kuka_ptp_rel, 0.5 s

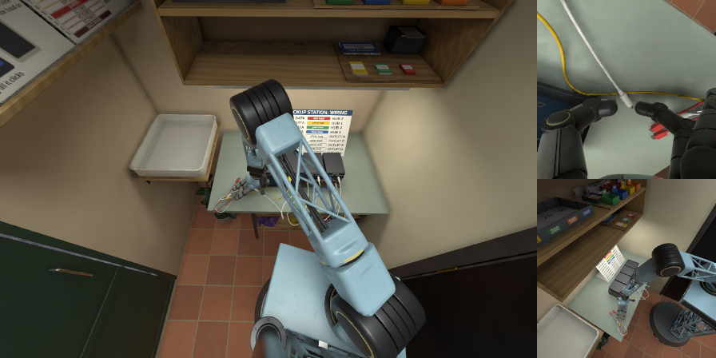R joints -50 59 -9 104 43 12 -122, 541 458 22, 9 11 -99, -59 80 3, 26, tips 0 -26 158, 30 125 157, 0 23 160, -30 123 159. Torso joints 701. Base. Camera 8 224 1000, 53 16 -83, 28 -96 0

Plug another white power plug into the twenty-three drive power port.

PTP_REL {A1 0.41, A2 0.95, A3 0.60, A4 -0.53, A5 -0.11, A6 -0.65, A7 0.00}
